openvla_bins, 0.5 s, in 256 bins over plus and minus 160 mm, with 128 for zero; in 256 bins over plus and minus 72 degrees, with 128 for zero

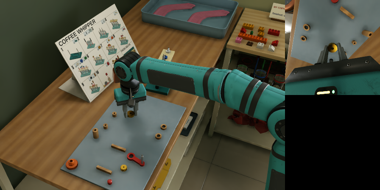R -46 70 1238, -1 75 66, -95 20 -23, 29. Camera 980, 1 -75 -67

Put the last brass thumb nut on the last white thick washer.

156 69 167 128 100 103 0
